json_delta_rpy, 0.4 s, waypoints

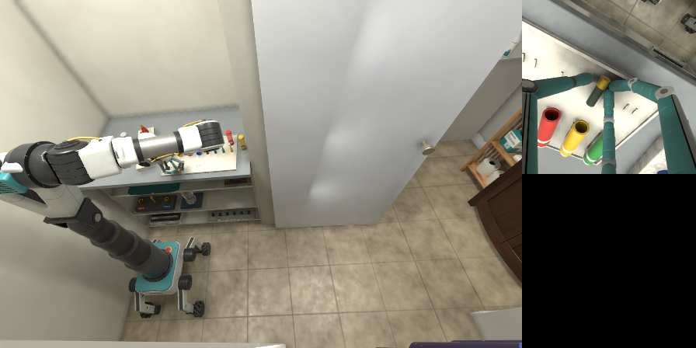R 378 -232 22, 24 -1 -97, 2 100 0, 17, tips 0 -31 200, 6 3 200, -6 3 200. Base. Camera -407 -776 998, 59 7 -81, -2 -100 -9

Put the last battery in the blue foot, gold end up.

{"arm": {"position": {"x": 0.1, "y": 0.0, "z": 0.1}, "grip": 0.04, "thumb": {"thumb_x": 0.0, "thumb_y": 14.6, "thumb_z": 0.7}, "index": {"index_x": -0.7, "index_y": -0.5, "index_z": 0.4}, "middle": {"middle_x": 0.5, "middle_y": 0.0, "middle_z": -0.1}}, "base": {"forward": 0.1, "left": 0.0, "turn_left": 0.0}}
